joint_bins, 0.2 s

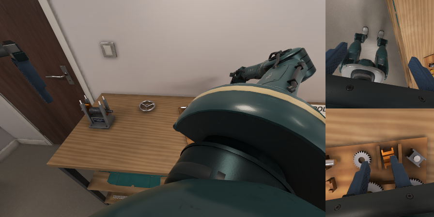R joints 65 104 -113 50 -42 47 -28, 124 -818 87, 19 -16 -97, -69 -72 -1, 37. L joints 129 9 -90 88 -52 97 -99, 351 -32 445, 0 0 -100, 0 -100 0, 110. Torso joints 496. Base. Head -54 41. Camera 78 -69 571, 44 -61 -66, -81 -58 0

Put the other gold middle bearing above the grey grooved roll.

136 123 111 112 144 131 112 85 128 128 128 128 128 128 128 255 128 128 128 128 128 128
